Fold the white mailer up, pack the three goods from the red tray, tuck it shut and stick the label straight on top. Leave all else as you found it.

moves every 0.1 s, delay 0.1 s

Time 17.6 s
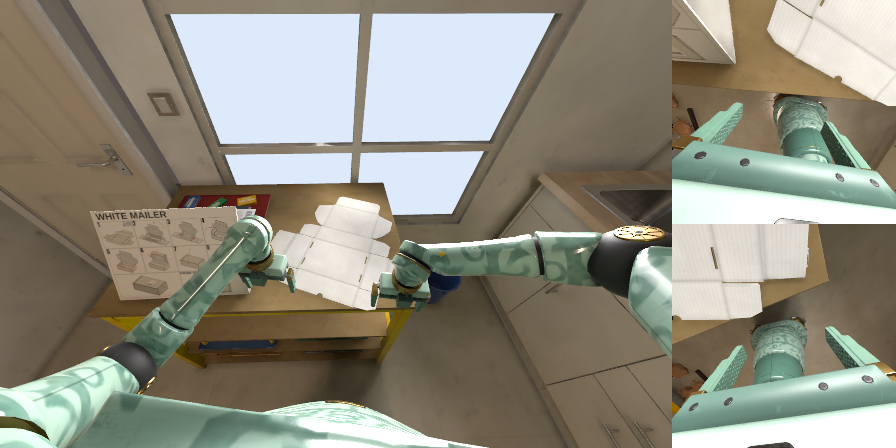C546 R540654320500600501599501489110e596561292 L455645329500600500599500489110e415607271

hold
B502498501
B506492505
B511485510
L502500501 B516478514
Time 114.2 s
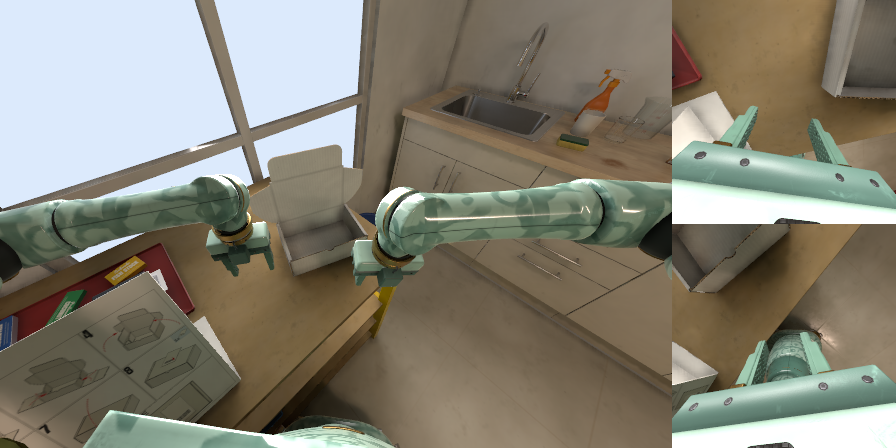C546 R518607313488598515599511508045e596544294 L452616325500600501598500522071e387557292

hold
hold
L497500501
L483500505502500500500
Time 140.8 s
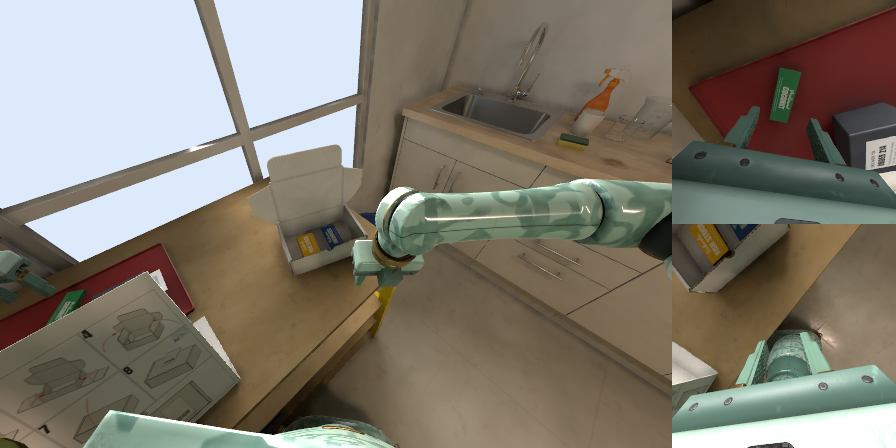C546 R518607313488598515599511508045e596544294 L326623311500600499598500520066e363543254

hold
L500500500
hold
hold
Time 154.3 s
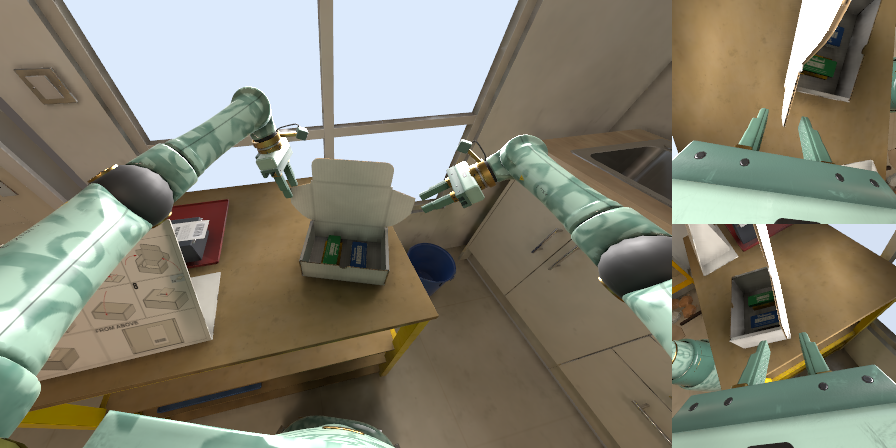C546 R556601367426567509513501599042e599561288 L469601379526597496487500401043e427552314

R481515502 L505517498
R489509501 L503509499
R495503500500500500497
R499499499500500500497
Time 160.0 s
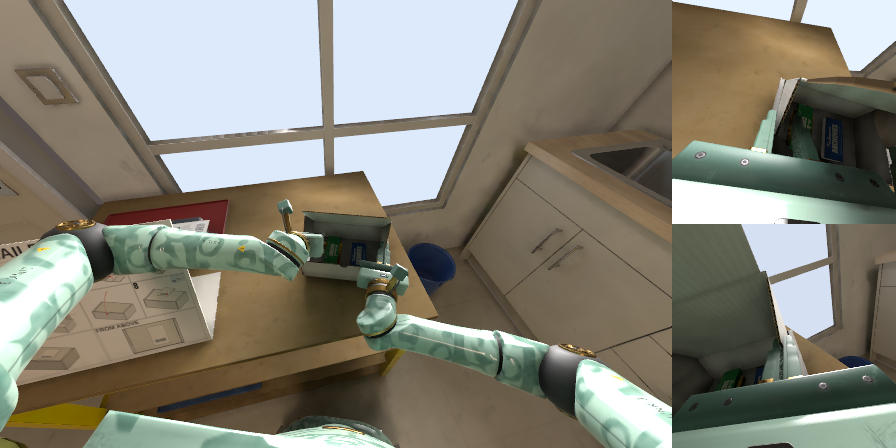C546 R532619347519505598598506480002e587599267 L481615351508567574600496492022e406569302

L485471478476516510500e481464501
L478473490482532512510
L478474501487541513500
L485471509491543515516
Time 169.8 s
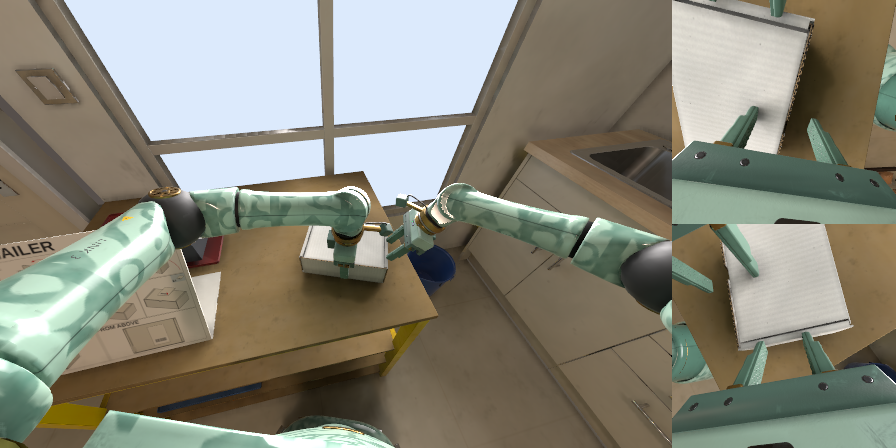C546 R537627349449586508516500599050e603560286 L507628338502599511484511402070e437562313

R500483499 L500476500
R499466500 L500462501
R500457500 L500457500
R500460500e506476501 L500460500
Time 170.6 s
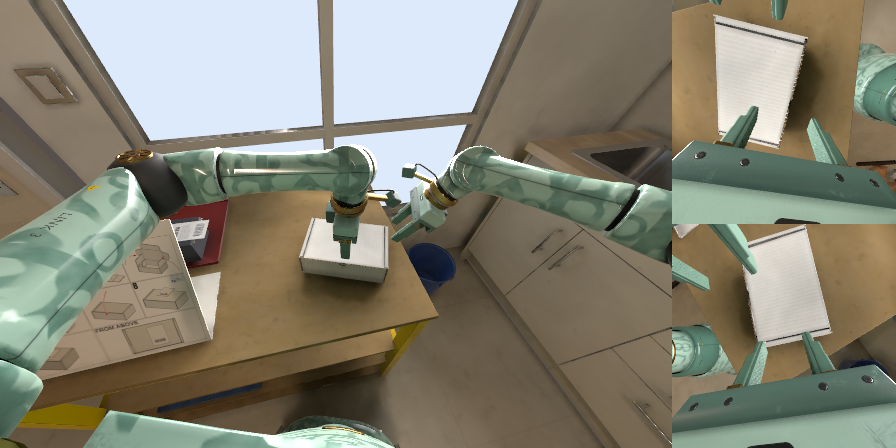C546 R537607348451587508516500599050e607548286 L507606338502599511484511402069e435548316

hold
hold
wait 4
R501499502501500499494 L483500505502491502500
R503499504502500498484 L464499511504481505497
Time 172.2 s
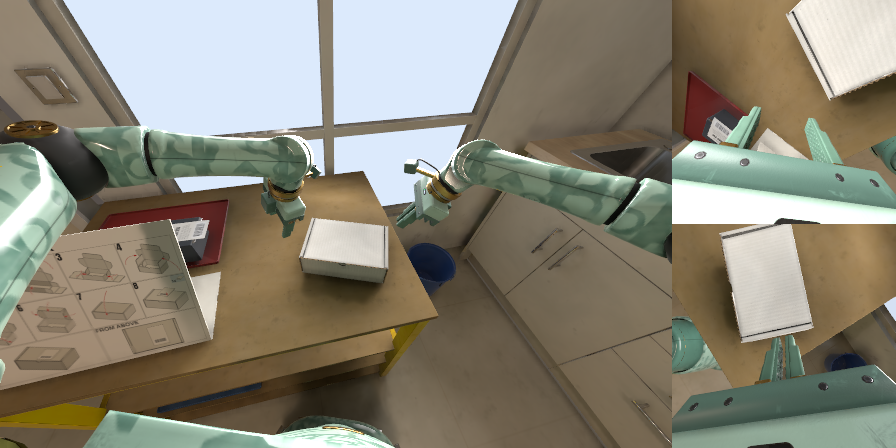C546 R541606354458590515515491598006e606547287 L460605353470594517557532425062e414537312

R506499507503500497500 L436496518508467509500
R504499505503501498500 L437496517508467508500
R502499502 L437496517508467508500
L438497516507467508496
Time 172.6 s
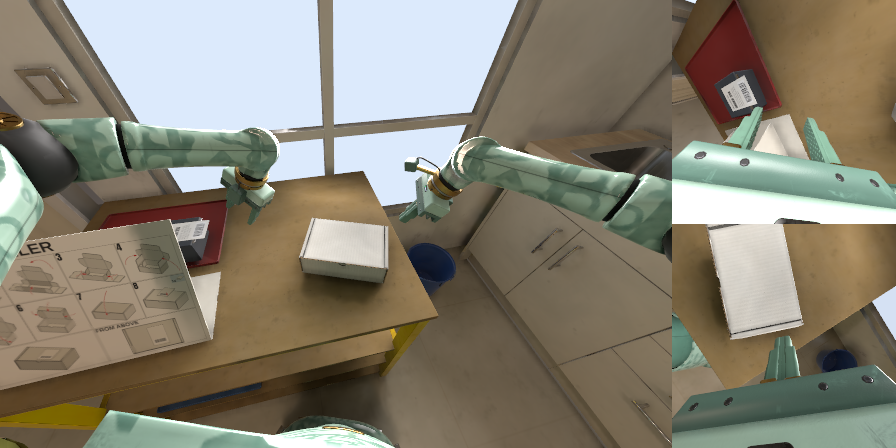C546 R544606357461590518515487598000e605547288 L434603360453588508581547464058e408534309

L439501515507467509500
R500500500 L445508513507469508500
L462521508505480506500
L479532503
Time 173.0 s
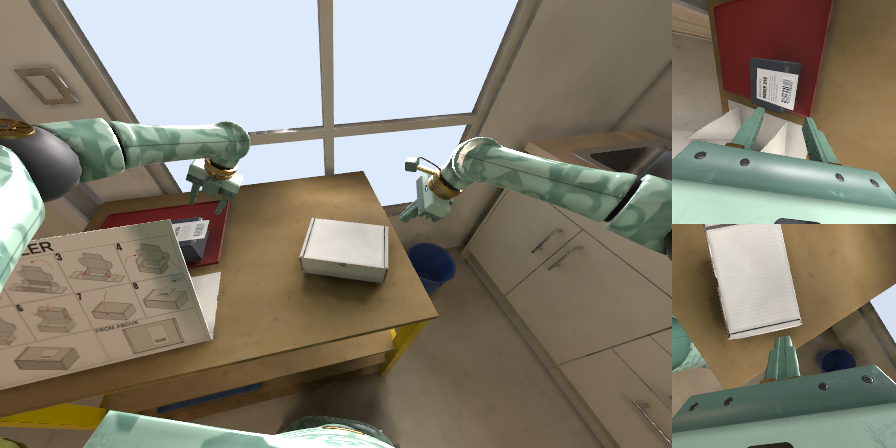C546 R544606358462590519516486598000e605547288 L408604367444582491582557509054e409537310

L491534500
L496528500
L499517500
hold
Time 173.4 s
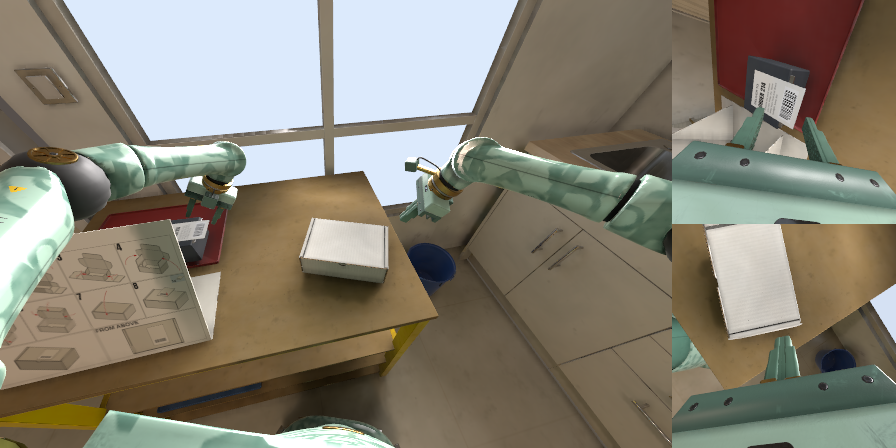C546 R544606358462590519516486598000e605547288 L402617368442581488579559515054e411545311

hold
hold
L497504499
L494509498
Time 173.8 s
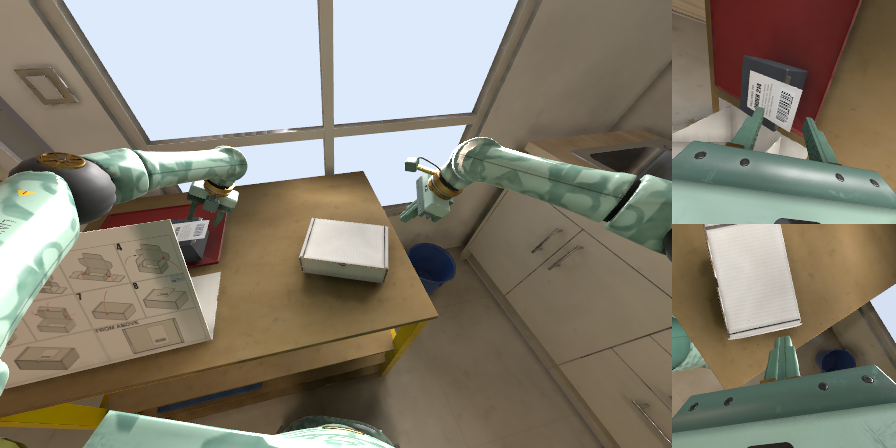C546 R544606358462590519516486598000e605547288 L402618368442581489579559515054e411546311

L491513498
L488515498
L488516498
L489515497500500500489
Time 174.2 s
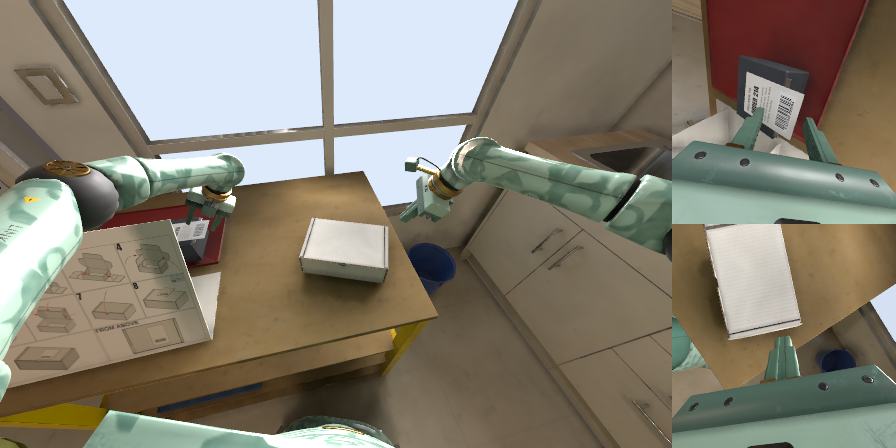C546 R544606358462590519516486598000e605547288 L398624367442581489579559515054e411550310

L492507498
L496498499501501500481
L500492500
L501490500500500500483
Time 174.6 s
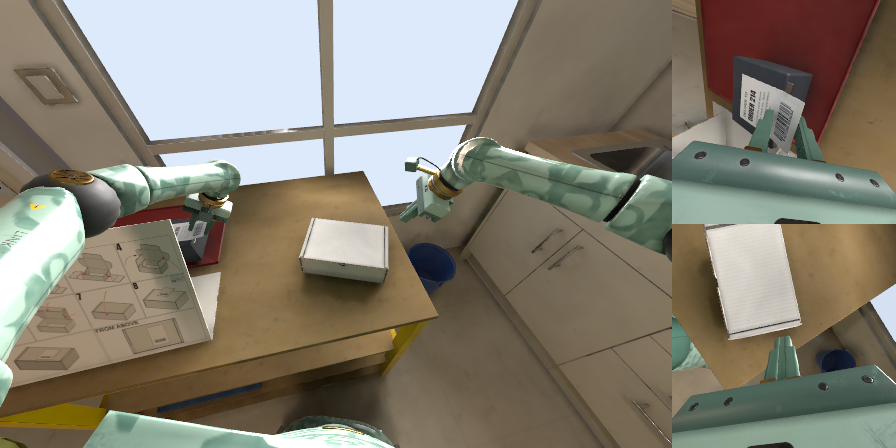C546 R544606358462590519516486598000e605547288 L395627367442581489580559515024e410551309

L502491500
L503493500
L501495500500500500495
L499497499
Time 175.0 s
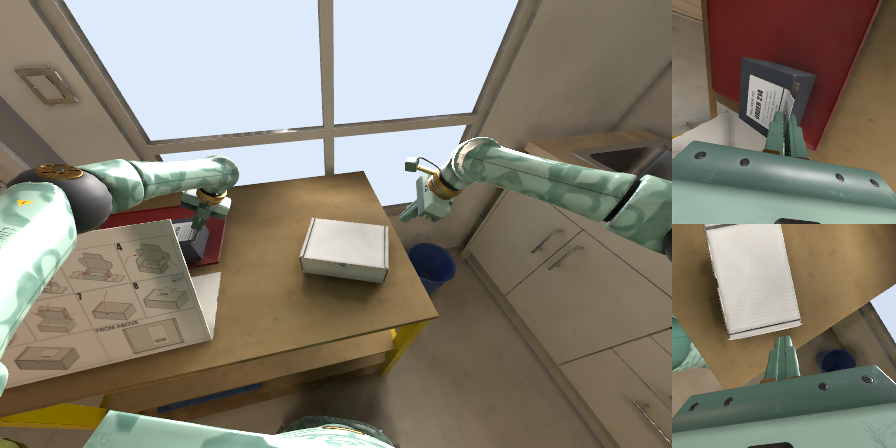C546 R544606358462590519516486598000e605547288 L396624367442581489579559515005e409549309

hold
L501498499500500499500
L501491499500500498500
L502483500500500496500
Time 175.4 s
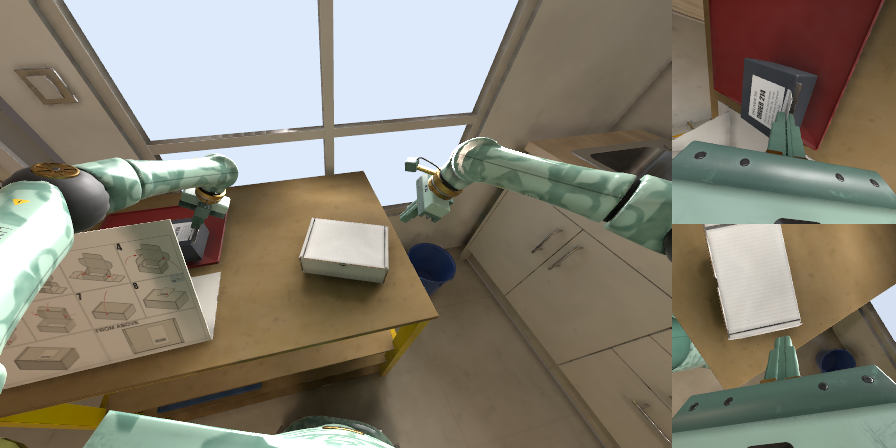C546 R544606358462590519516486598000e605547288 L395623367442581489579559515000e408549309

L503476500501500495500
L501472500501500495500
L501470500501500494500
L501470500501500494500
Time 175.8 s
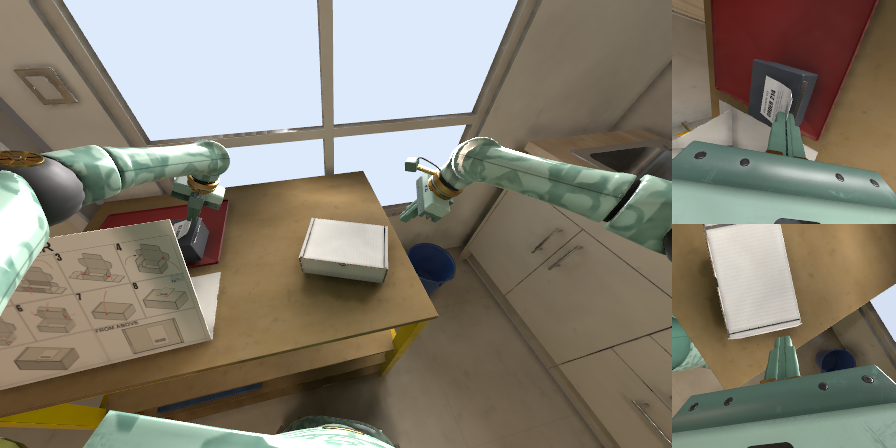C546 R544606358462590519516486598000e605547288 L396614367447584490583554515000e403543307

L501474499501500495500
L501479499500500496500
L500488500
hold
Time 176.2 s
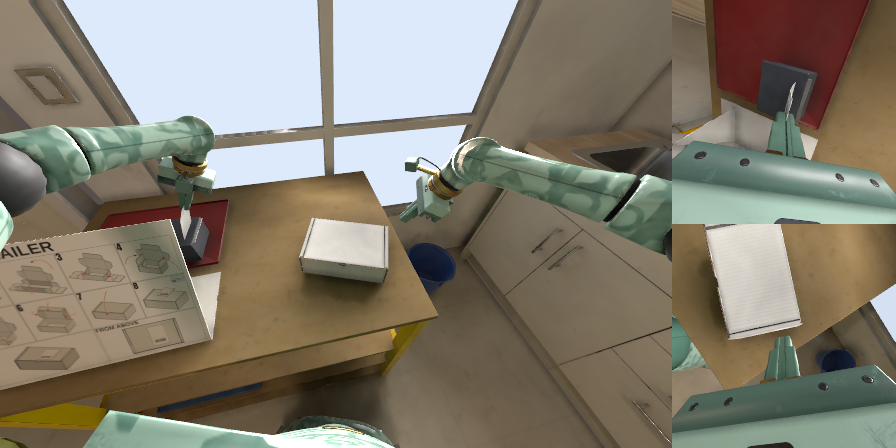C546 R544606358462590519516486598000e605547288 L396603367454588492587547516000e399537305

hold
hold
L500499499
hold
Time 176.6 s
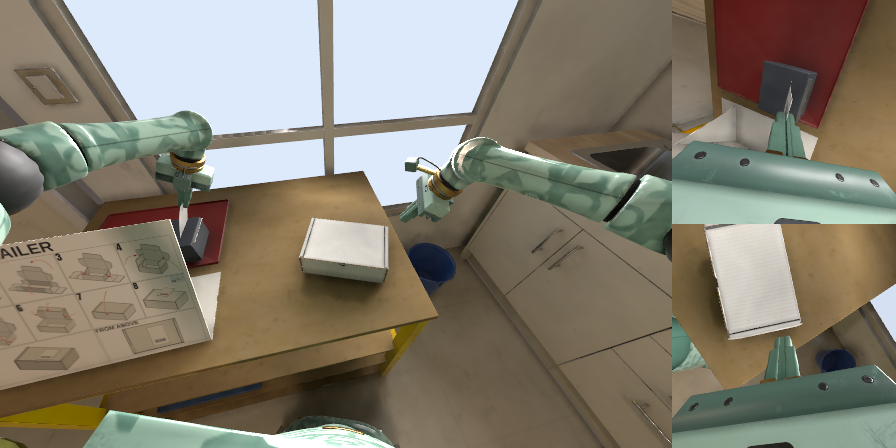C546 R544606358462590519516486598000e605547288 L396602367454588491587547516000e399537305

L500499499
hold
L500499499
L500499499
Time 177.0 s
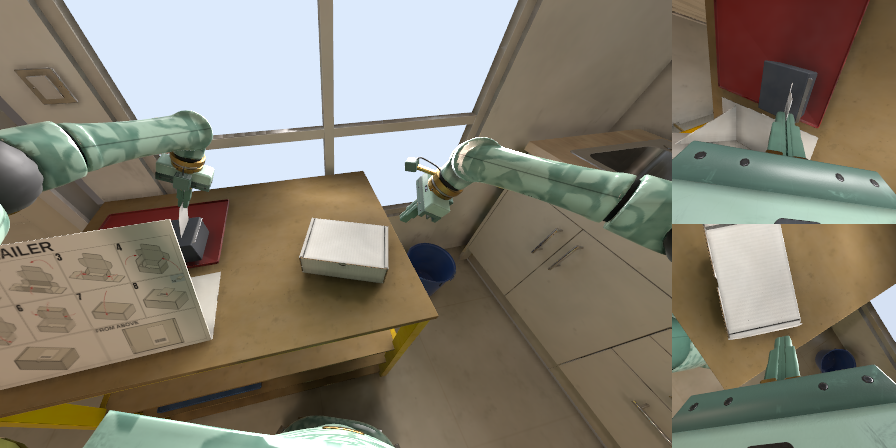C546 R544606358462590519516486598000e605547288 L396602367454588491587547516000e399537305

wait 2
L518497495500508497500
L539495491500517493500e491491494
L556493487499524490500e492489494
L565493485499527489500
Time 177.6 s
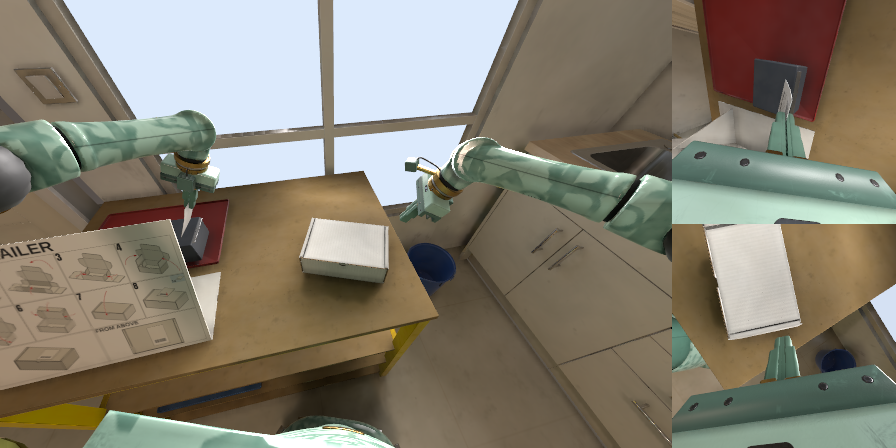C546 R544606358462590519516486598000e605547288 L404601365457590497590543505000e397535303

L570494484499530488500
L571494484499531489500
L570496483500532495500
L570498483502533501500
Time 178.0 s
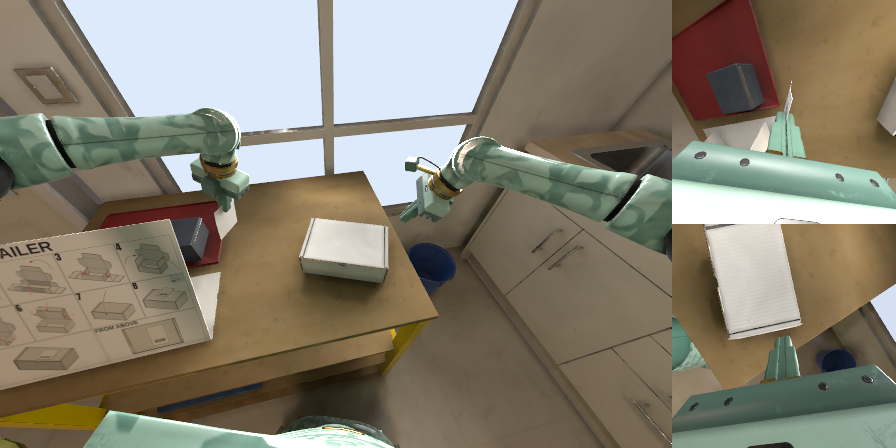C546 R544606358462590519515486598000e605546288 L432598359473596510590529466000e396533303

L570500484503533504500
L569502485505533505500
L567505486511533507500
L565509487518533509500
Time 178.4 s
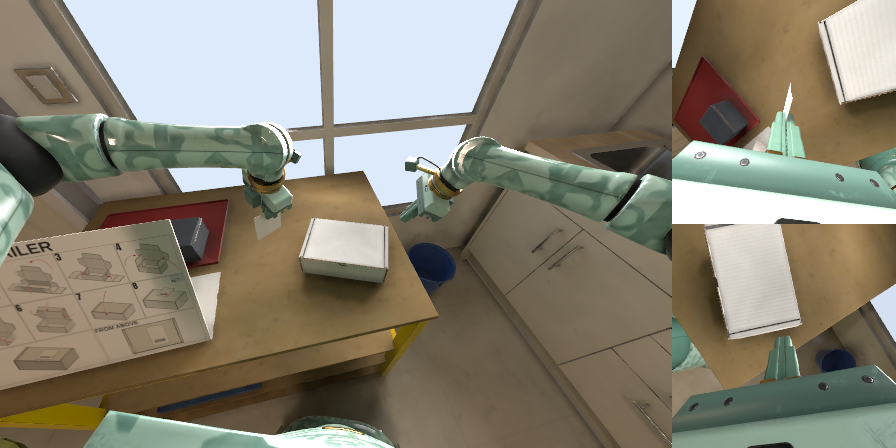C546 R544606358462590519516486598000e605546288 L461598352477593527562535430000e408533309

L564512490525532511500
L563514492530531511500
R497501501 L558514498535529508500
R492503502 L553513504539526504500
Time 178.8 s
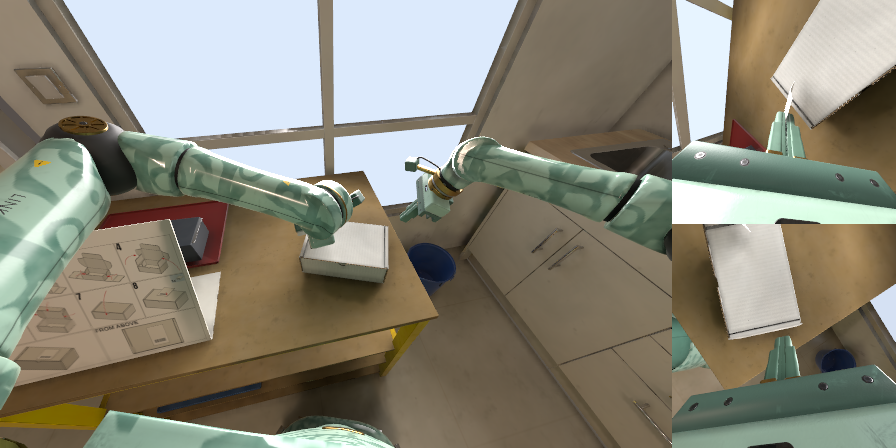C546 R544606358462590519516486598000e605546288 L488603348484575565519567428000e429538315

R488505502 L547513507540523501500
R487506503 L541514506537521499500
R487507503 L525518500524514499500
R487506503 L509523494e506531492
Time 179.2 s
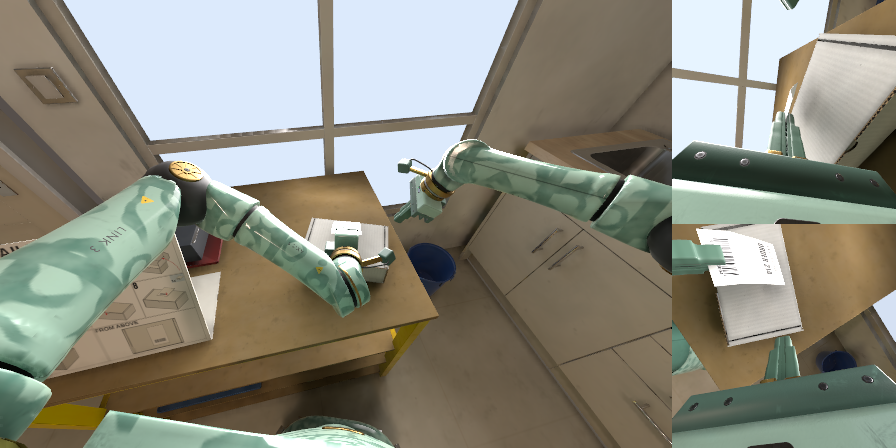C546 R540608359462590519515486598000e602548290 L509609350510529595498596471000e446553315

R486506503 L499523491
R487506503 L496521490
R489505503 L497517490
R491504502 L499514491
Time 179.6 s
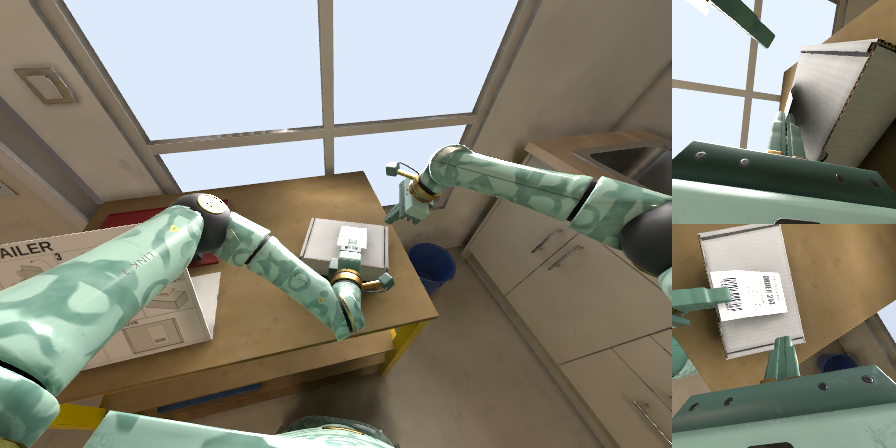C546 R534611360462590519515486598000e598550292 L511618347515521597497598479000e447564312

L499508495
hold
R500500500
hold
